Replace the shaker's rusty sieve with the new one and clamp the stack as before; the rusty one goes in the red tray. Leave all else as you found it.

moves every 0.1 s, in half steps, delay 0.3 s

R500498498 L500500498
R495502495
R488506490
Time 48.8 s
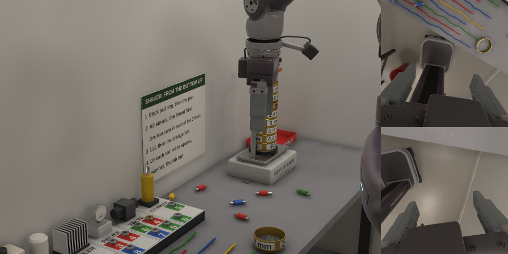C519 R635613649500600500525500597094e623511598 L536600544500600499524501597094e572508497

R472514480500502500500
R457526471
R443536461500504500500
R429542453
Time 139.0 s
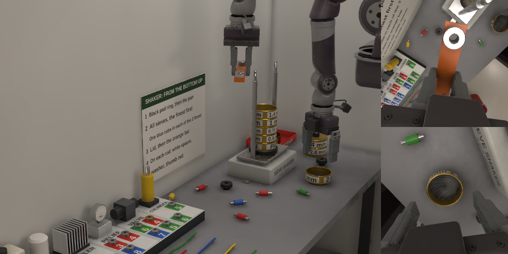C519 R599677697501600500442500581094e602550697 L537608674500600500599500488027e577498651

R500522500
R502542500
R502556498
R502556498
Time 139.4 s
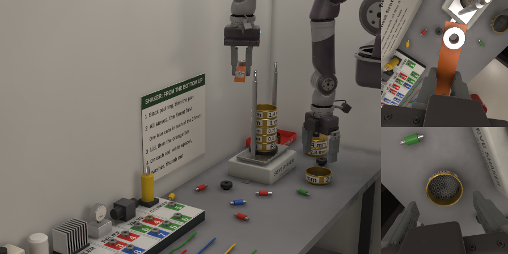C519 R599679697501600500442500582094e602552697 L537608674500600500599500488027e577498651

R502546500
R502534500
R502524500
hold
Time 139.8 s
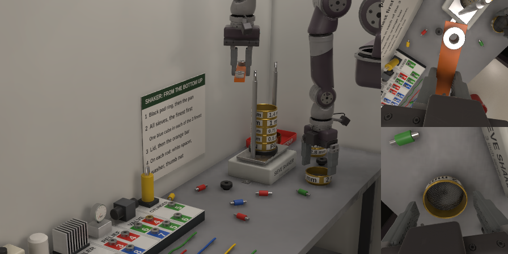C519 R599690697501600500442501582094e601563697 L537608674500600500599500488027e577498651

R502502502
hold
hold
R502498500500500502478
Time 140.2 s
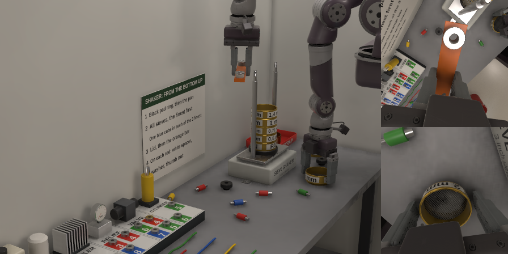C519 R599694697501600500442500582094e601567697 L537608674500600500599500488027e577498651

hold
R502498500500500500500
hold
hold
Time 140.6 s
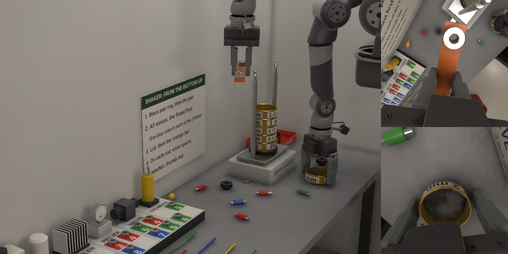C519 R599694697500600500442500581079e602567697 L537608674500600500599500488027e577498651

R502492500
R502484500500500500490
R502474500
R502466502
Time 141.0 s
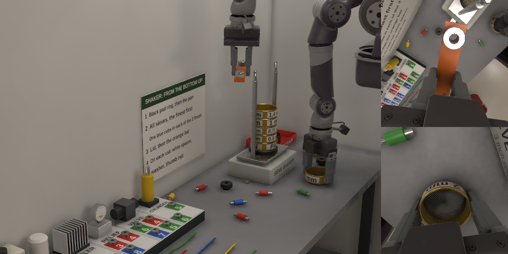C519 R599694697500600500442500581079e602566697 L537608674500600500599500488027e577498651

R504470501
R504478499
R502488500
hold
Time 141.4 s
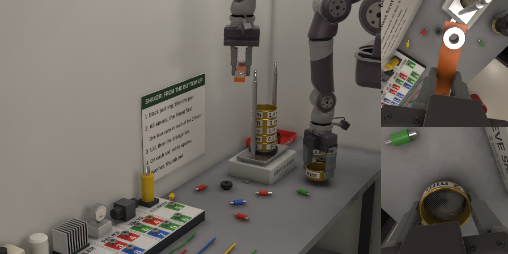C519 R599688697500600500442500581079e601561697 L537608674500600500599500488027e577498651

hold
hold
hold
hold
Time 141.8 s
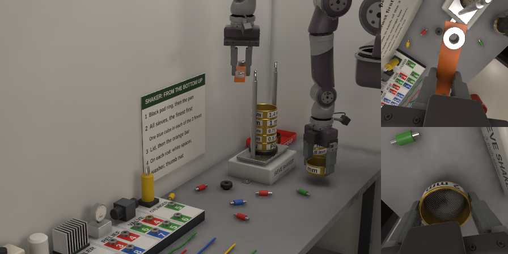C519 R599687697500600500442500581079e601559697 L537608674500600500599500488027e577498651

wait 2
R502488502
R502472502
R500448500
R496428501
R488410502e499412504 Le500502500
R480398503e499402506 Le500504500
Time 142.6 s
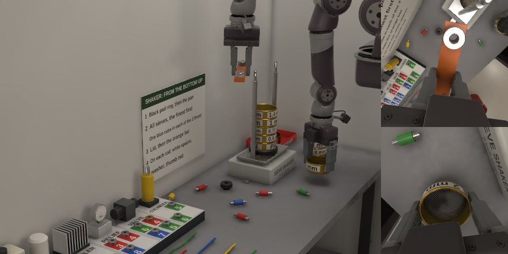C519 R599681697500600500442500581079e602554697 L537608674500600500599500488027e577498651

R474392504e516398510 Le500504500
R472390505500502500500e532402511 Le500504500
R469392507e537408514 Le502504500
R465396510
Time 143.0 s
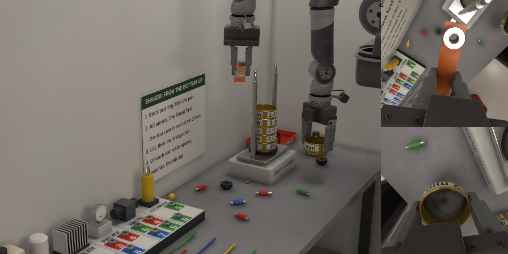C519 R594660698500600500442500581079e603534698 L537608674500600500599500488027e577499651

R453414520
R439438535
R428466544
R423488551
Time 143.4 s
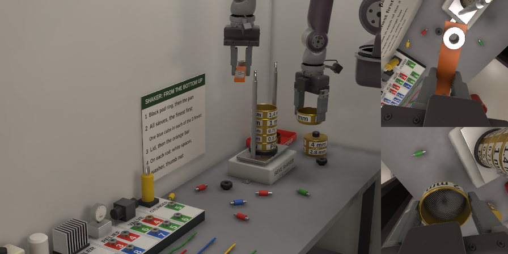C519 R588641699499600500443500582079e610516702 L537608674500600500599500488027e578499651

R424498553
R427502551
R437504545
R447506537
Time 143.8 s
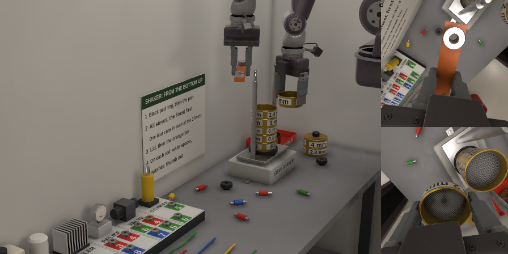C519 R570636710501600499443501582079e606518709 L537608674500600500599500488027e578499651

R469516523
R488524510
R498522502
R502516500
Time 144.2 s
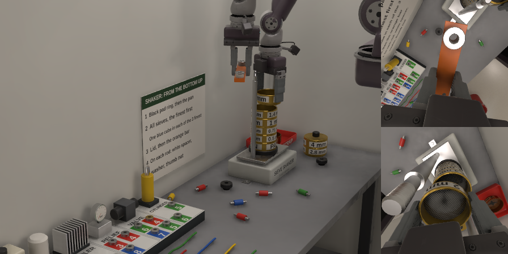C519 R559638718500600499443501582079e601525713 L537608674500600500599500488027e578499651

R502512500
R504510499
R504506499
hold
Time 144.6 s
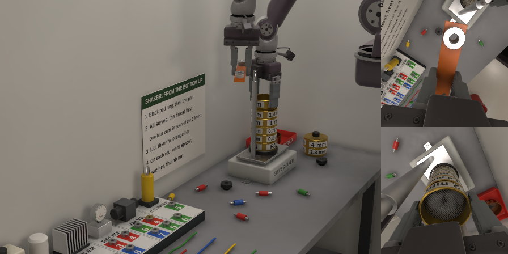C519 R558642718500600500443500582079e600529713 L537608674500600500599500488027e578499651

hold
R502498500
hold
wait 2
R504498499500500500515
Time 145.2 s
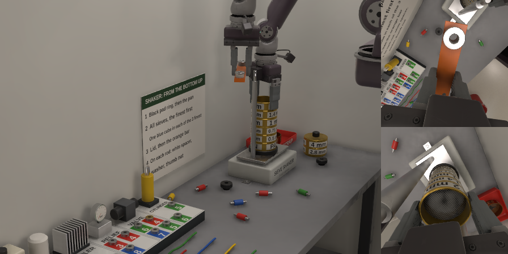C519 R558643718500600500443500582079e600529713 L537608674500600500599500488027e578499651

hold
hold
hold
hold
hold
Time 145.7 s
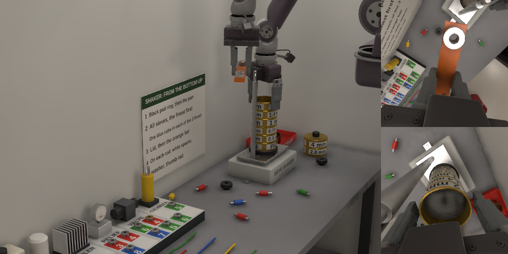C519 R558643718500600500443500582094e600529713 L537608674500600500599500488027e578499651

R502496502
R502486500
R504470499
R509450494
R524444486
R557462464
R582484446
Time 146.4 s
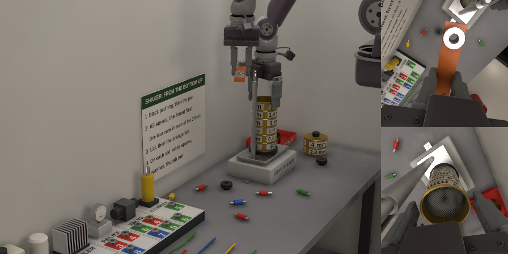C519 R559639718500600500443500582094e602524713 L537608674500600500599500488027e578499651

R593494438
R594500444500508500500
R595512460499524504500
R584526484496542511500
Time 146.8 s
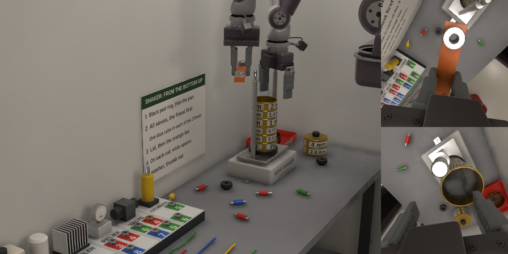C519 R573632708499600500443499582094e609514707 L537608674500600500599500488027e578499651

R560540520495560517500
R540548546493574521500e485528533 Le500502500
R530552558492578524500
R528554558490578524500
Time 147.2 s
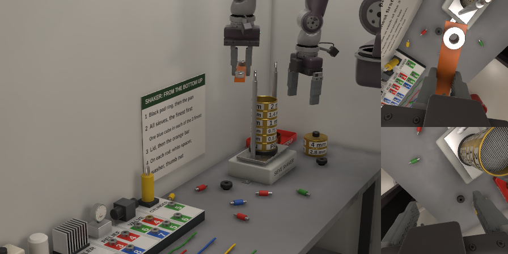C519 R590637705492600500469498595094e614513705 L537608674500600500599500488027e578499651

R526552560490580526500
R529552562494580525500
R529552566506580523500
R532552568517582519500
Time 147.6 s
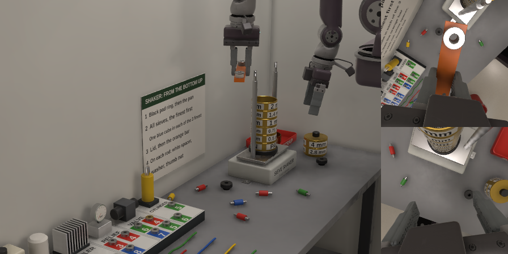C519 R595648717475597503526504596094e611523715 L537608674500600500599500488027e578499651

R534552571525584514500
R538550571530584507500
R539548566529580501500
R536548557525572502500
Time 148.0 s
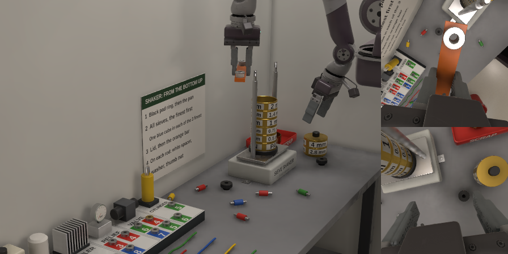C519 R601660731470591528575504565094e607539716 L537608674500600500599500488027e578499651

R530552544517556505500
R521550529511538506500
R511540514507518503500
R505528503502506502500
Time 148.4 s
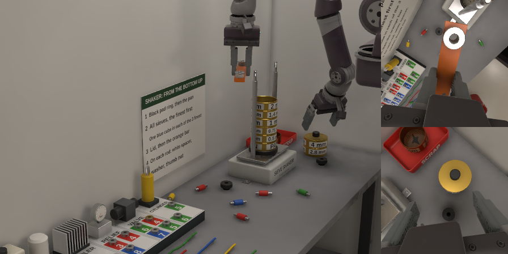C519 R609670744490584554598499520094e603554712 L537608674500600500599500488027e578499651

hold
hold
hold
hold
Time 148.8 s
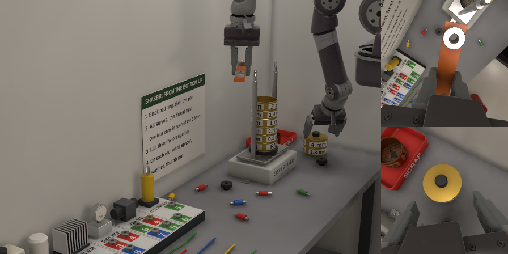C519 R610677746494582557599500511094e602561712 L537608674500600500599500488027e578499651

R501506504 Le506508497
R499516508
R499530516
R498540525
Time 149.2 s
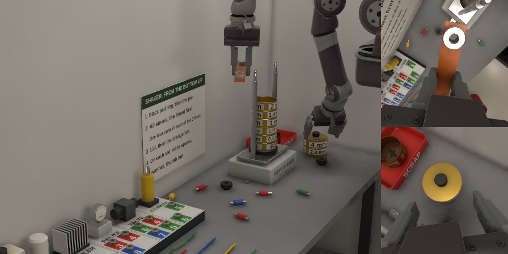C519 R610678746493582557599500511094e602562713 L537608674500600500599500488027e578499651

R499548529
R498548527
R500540522
R501530516
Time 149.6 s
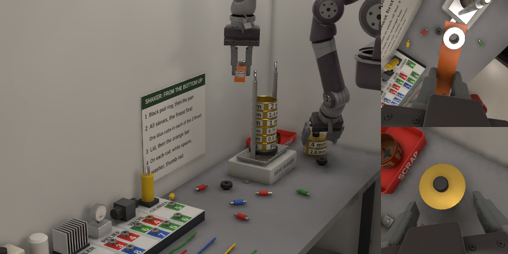C519 R609687751494582557599500511094e603570718 L537608674500600500599500488027e579500650

R500522512
R500516510
hold
hold
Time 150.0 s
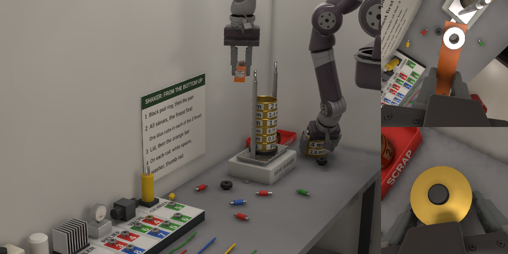C519 R609693755493582557599500511094e605577722 L537608674500600500599500488027e579500650

hold
hold
R502500500500500500476
hold
hold
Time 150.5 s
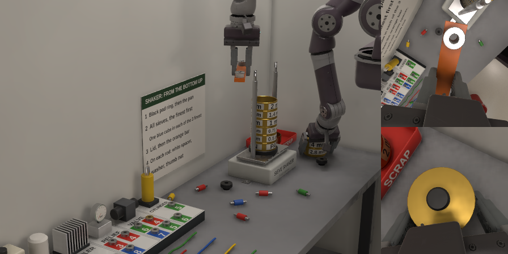C519 R609694755493582557599500511094e605578723 L537608674500600500599500488027e579500650

hold
R502496500
R502488500
R502478500
R502468500
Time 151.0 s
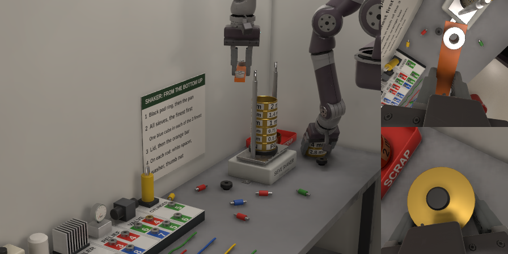C519 R609694755494582557599500512079e605578723 L537608674500600500599500488027e579500650

R502466498
R500472500
R502482500
hold
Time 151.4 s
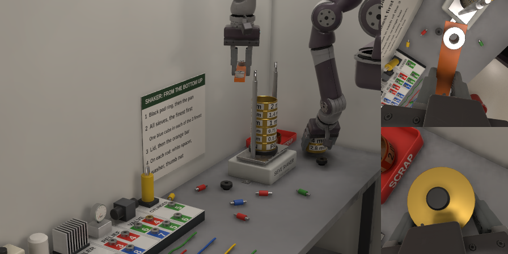C519 R609688755493582557599500512079e604572724 L537608674500600500599500488027e579500650

R502496500
hold
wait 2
R502486498
R501472496
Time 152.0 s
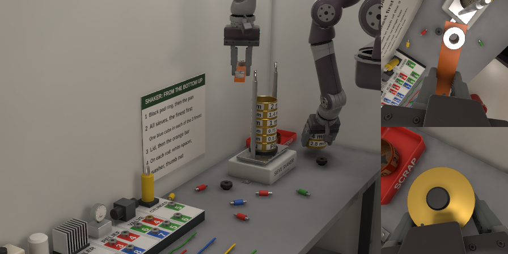C519 R609687755494582557599500511079e604571724 L537608674500600500599500488027e579500650

R498454490500496500500
R495438481502490500500
R489426459502482500500
R482422440500474500500
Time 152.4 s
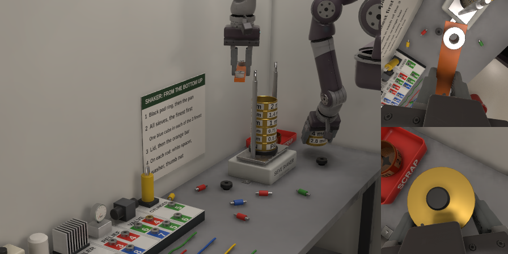C519 R608682754493582556599500513079e604565723 L537608674500600500599500488027e579500650

R476424427500468500500
R473428423500466500500
R467428422500464500500
R463430423500464500500
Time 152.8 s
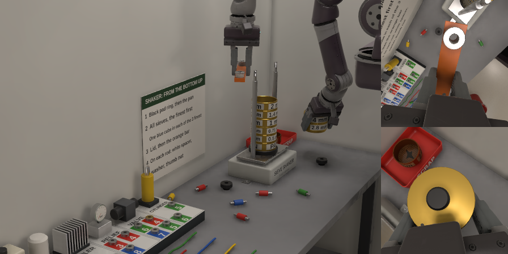C519 R605666743483582555595500530079e604550711 L537608674500600500599500488027e579500650

R457430426500464500500
R454428429500464500500
R452428429500464500500
R452430429500464500500
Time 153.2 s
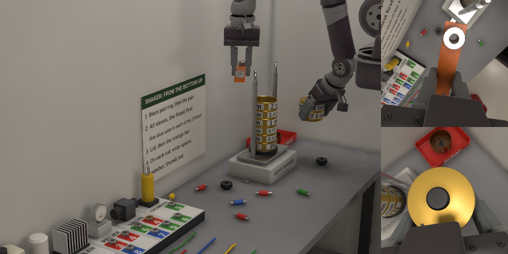C519 R597651727469582548584500554079e607535697 L537608674500600500599500488027e579500650

R448430432500464500500
R443432439500466502500
R432448469500474502500
R423468501500482500500
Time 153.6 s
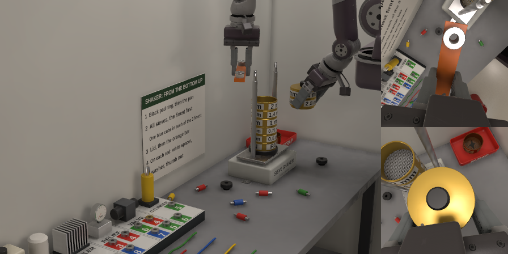C519 R584635711457582537565500576079e614520690 L537608674500600500599500488027e579500650

R422486529500490500500
R428496542
R442502540
R457506532
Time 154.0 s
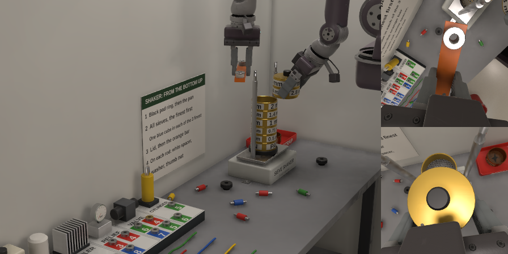C519 R570629711453582532556500583079e613514695 L537608674500600500599500488027e579500650

R479514518
R493520507
R500520500
R502514500
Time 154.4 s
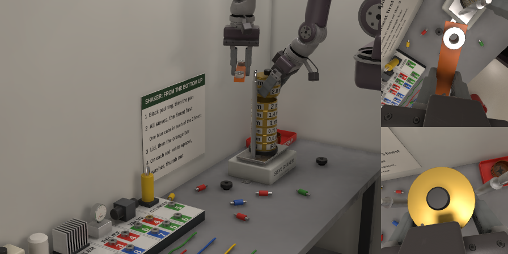C519 R560632718453582532556500583079e608518700 L537608674500600500599500488027e579500650

R504512499
R504510499
hold
hold
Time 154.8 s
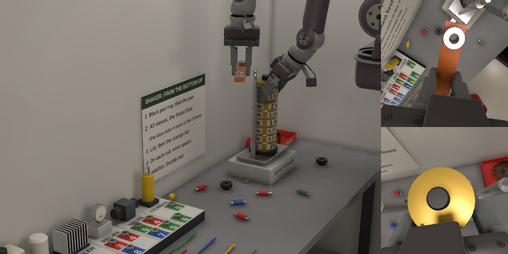C519 R560636718453582532556500583079e606522700 L537608674500600500599500488027e579500650

hold
R502496500
hold
hold
hold
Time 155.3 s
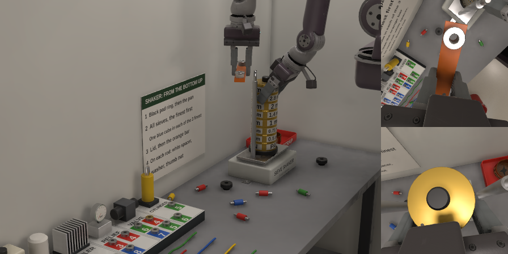C519 R560636718453582532556500583079e606522700 L537608674500600500599500488027e579500650

R504498499500500502511
hold
R502498502500500500500
hold
hold
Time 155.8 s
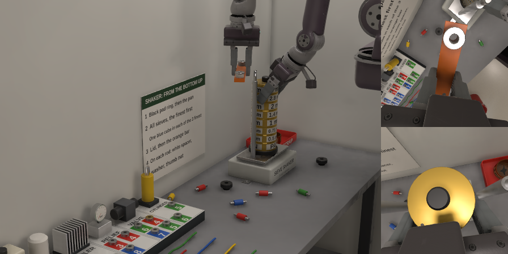C519 R560636718452582532556500583090e606522700 L537608674500600500599500488027e579500650

R510498496
R519496491
R533490480
R548486470
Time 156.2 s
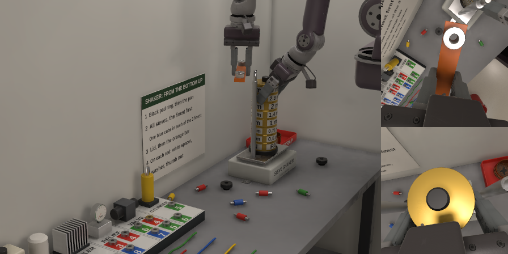C519 R560636718453582532556500583090e606522700 L537608674500600500599500488027e579500650

R562486461
R572490456502498498500
R573506463503482491500
R570524480505460483500
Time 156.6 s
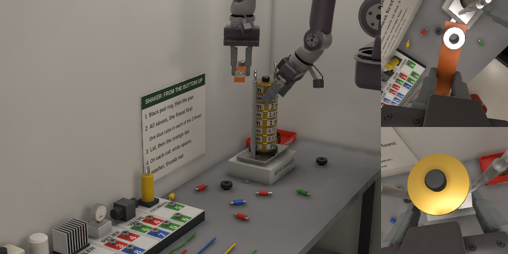C519 R569634712452582532556500583090e611519695 L537608674500600500599500488027e579500650

R559538502506442477500 L505498507500502500500
R544544521506432475500 L509498515500504500500
R537548530508426474500 L514496522500506500500
R537548530510426474466 L516496526500508500500
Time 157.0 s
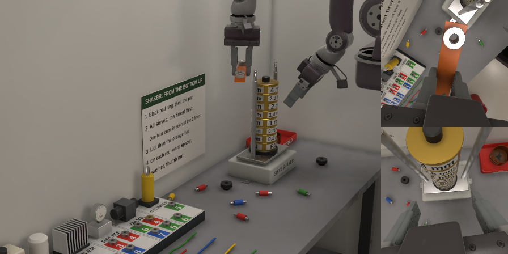C519 R582637706454585526539493592090e613519693 L537608674500600500599500487027e579500651

R537546530512426476500 L519496527500508500500
R536544531516426477500 L519498527500508500500
R538546532518426477500 L519498529500510500500
R538546532520426476500 L517498528500510500500
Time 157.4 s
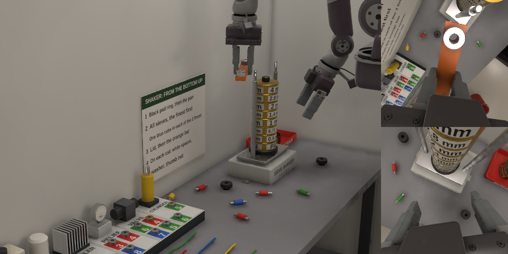C519 R589647713462592508485485598058e609526709 L539608679500600500598500483027e580500653

R536546535520426476500 L517496528502510500500
R536544535518426477500 L519496527502508500500
R536544535514424477500 L519496529500508500500
R536544535511424478500 L519498529500510500500
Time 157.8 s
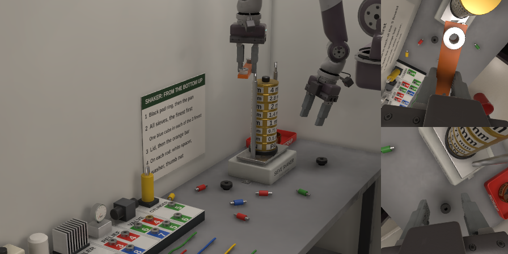C519 R598659720477597503428481567056e606533719 L543608686500600500597500475027e581501656

R536544533507426479500 L517498528500510500500
R533542529503430481500 L517498528500508500500
R526548522500444486500 L517498528500508500500
R517556515500462490500 L517498528502510500500
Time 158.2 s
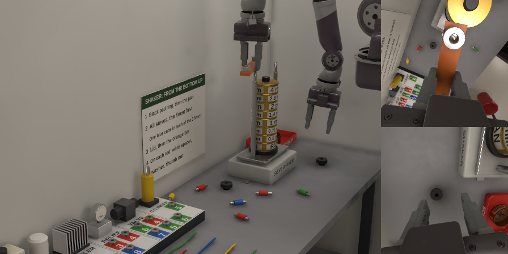C519 R605669728492600502402492517056e605542727 L546608692500600499595500469027e583501659

R509552507501480496500 L519496527502510500500
R506536501500492498500 L519496527500508500500
R504518499500498500500 L519498527500508500500
L517498528500510500500
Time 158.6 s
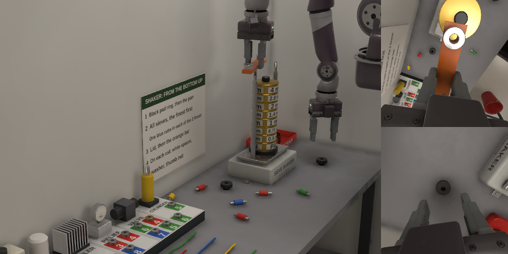C519 R609680731500600500401500486056e604553732 L549608698500600500593500462027e585502662

L517498528502510500500
L516498526502508500500
L517498528500508500500
L517496528500510500500
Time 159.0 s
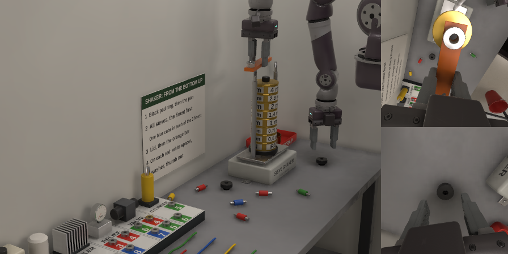C519 R609683731500600500401500485056e604555733 L552608704500600499590500457027e586503666

L519496527500510500500
L518498525500508500500
L516498526502508500500
L516498526502510500500
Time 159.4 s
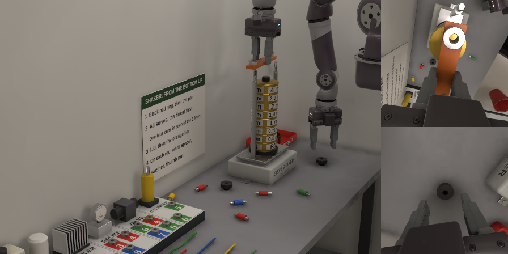C519 R609682731500600500401500486056e604555733 L556608711500600499587500450027e587504669

L513502520
L508508511500504500500
L503510504
L502510500
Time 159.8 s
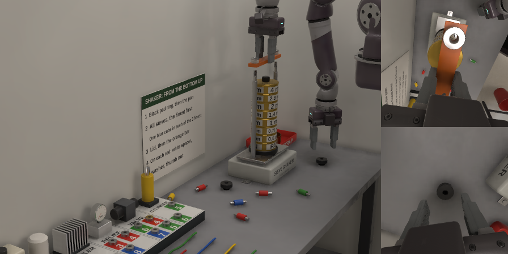C519 R609682731500600500401500486056e604555733 L559608716500600500584500445027e589506672

L502506498
hold
hold
hold
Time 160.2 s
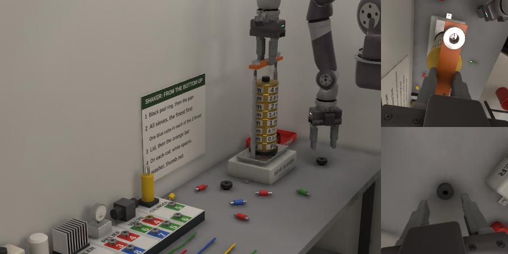C519 R609682731500600500401500486056e604555733 L559611717500600500583499444027e588507673

hold
R500498498
L501496496
R500498498
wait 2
L502498498
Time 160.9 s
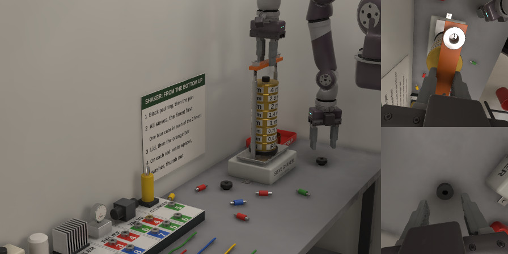C519 R609682731500600500401500486056e604555733 L559611716500600500583500444027e588507673

L502502498
L502504498
L502506498
L502508498
L502512498
